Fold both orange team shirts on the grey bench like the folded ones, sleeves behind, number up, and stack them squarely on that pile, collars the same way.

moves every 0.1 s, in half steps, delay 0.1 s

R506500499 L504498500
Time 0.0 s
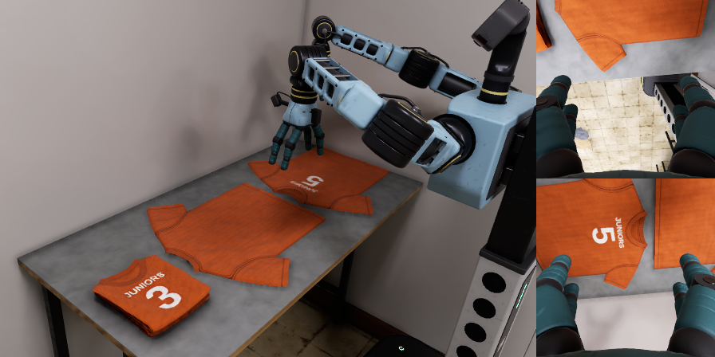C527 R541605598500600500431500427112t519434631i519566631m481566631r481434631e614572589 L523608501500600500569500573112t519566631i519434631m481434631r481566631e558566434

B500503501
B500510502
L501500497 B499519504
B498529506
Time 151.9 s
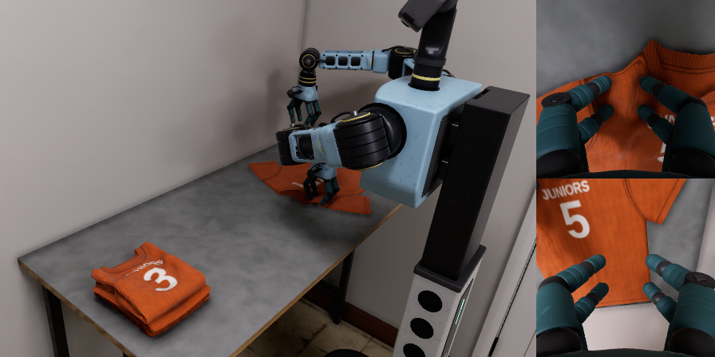C527 R538637643500600500429500571041t518471631i519529631m481529631r481471631e611575619 L553681583500600500421500561030t519523631i519477631m481477631r481523630e523609515

L500502496t500490497i500515495m500514496r500485496
Lt500484494i500525490m500524491r500475491
Lt500483493i500526489m500526489r500474489
Lt500487495m500519491r500481491
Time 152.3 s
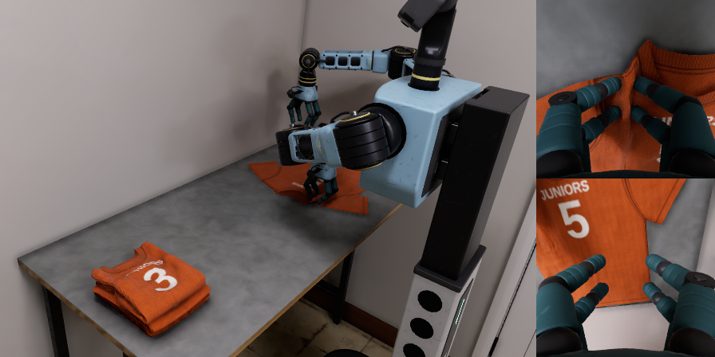C527 R538637643500600500429500571041t518471631i519529631m481529631r481471631e611575619 L553681583500600499421500561003t519512627i519492626m481491627r481508627e523609515

L501500497t500494499i500507498m500510497r500491497
Lt500498501i500502500m500505499r500495499
L499502498t500500502i500500502m500502501r500498501
Li500498502m500500501r500500501
Lt500501501i500497502m500499501r500501501
Lt500502501m500498501r500502501
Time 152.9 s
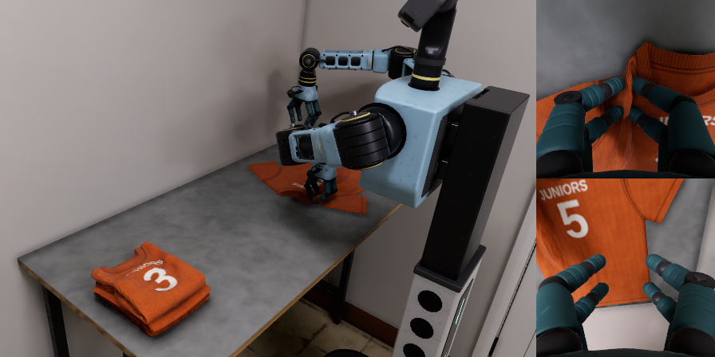C527 R538637643500600500429500571041t519471631i519529631m481529631r481471631e611575619 L553681583500600499421500561003t519510629i519491628m481491628r481509628e523609515

Li500497502m500498502r500503502
L500504496t500502502m500497502
Lt500504502i500496502m500496502r500505502
L500502496i500496501m500495502r500505502
Lt500504502i500495502m500494503r500506503
Lt500500501i500502499m500501500r500499500
Lt500494498i500512496m500510497r500490497
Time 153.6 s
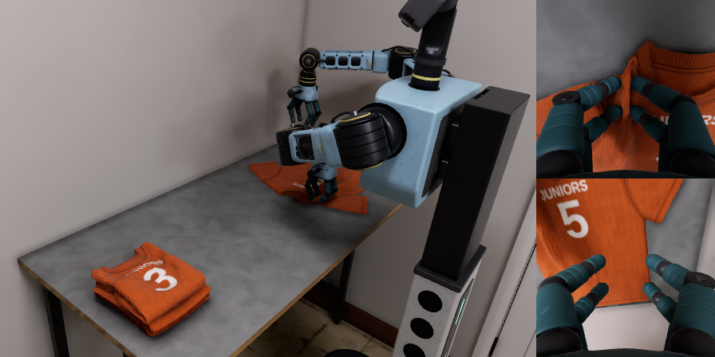C527 R538637643500600500429500571041t518471631i519529631m481529631r481471631e611575619 L553681583500600500421500561009t519512630i519487630m481489630r481511630e523609515

Lt500488495i500521491m500518492r500482492
Lm500517492r500483492
Lt500486494i500520489m500521489r500479489
Lt500486493m500521488
L499502498t500479488i500530479m500531479r500470479
Lt500476485i500534474m500535473r500466474
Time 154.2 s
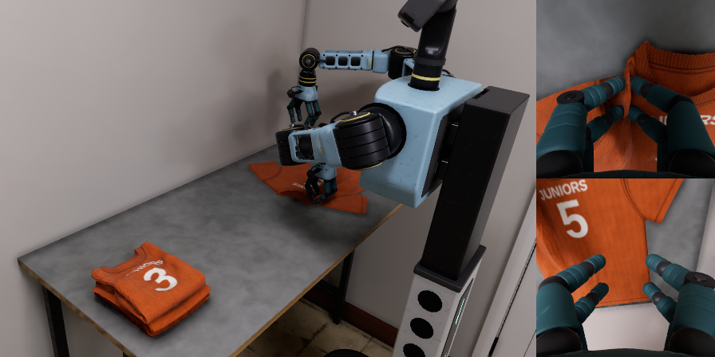C527 R538637643500600500429500571041t518471631i519529631m481529631r481471631e611575619 L553681583500600500421500561000t519509629i519493629m481492629r481508629e523609515

Lr500465473
Li500535473m500536473
Lt500476485
hold
hold
L500504496
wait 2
L499494494
L498488490
L497484488
L497480488
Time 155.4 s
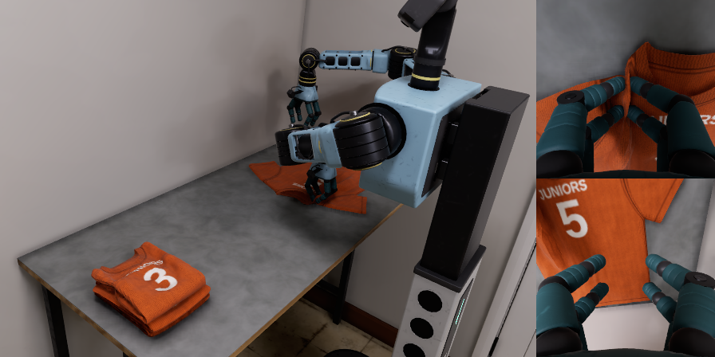C527 R538637643500600500429500571041t519471631i519529631m481529631r481471631e611575619 L553681582500600499421500561000t519509629i519493629m481492629r481508629e522609514

hold
L499490494
hold
hold
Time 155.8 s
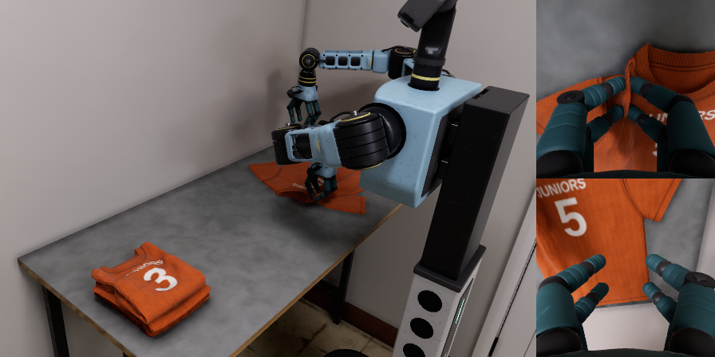C527 R538637643500600500429500571041t518471631i519529631m481529631r481471631e611575619 L553678581500600500421500561000t519509629i519493629m481492629r481508629e520608514

hold
B498504500
B493514500
B487528499
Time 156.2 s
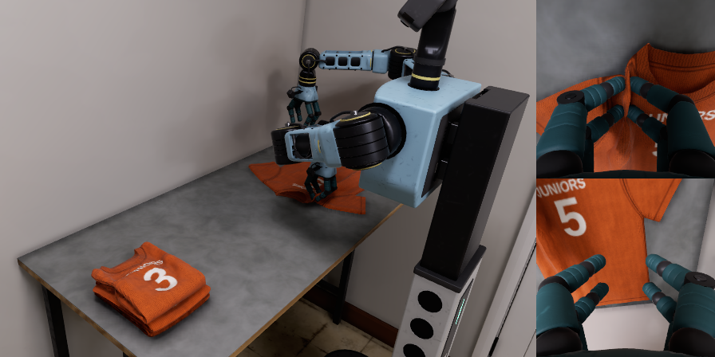C527 R538638642500600500429500571041t518471631i519529631m481529631r481471631e611575618 L552679581500600499421501561000t519509629i519493629m481492629r481508629e520608513

B481541499
B478548499
B477550499
B479545499
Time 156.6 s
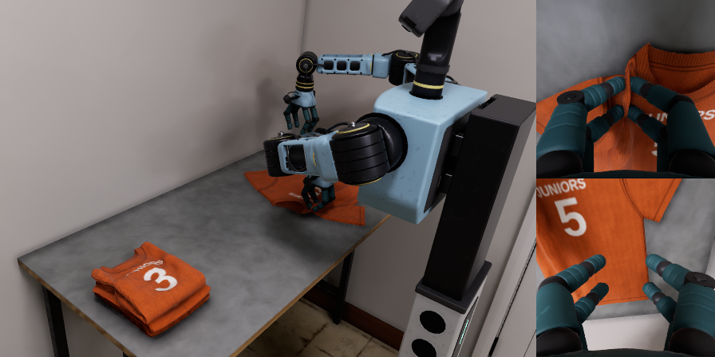C527 R534637622500600501430500571041t519471631i519529631m481529631r481471631e608575602 L548678560500600500421500561000t519509629i519493629m481492629r481508629e515608496

B483536499
B489522499
hold
hold
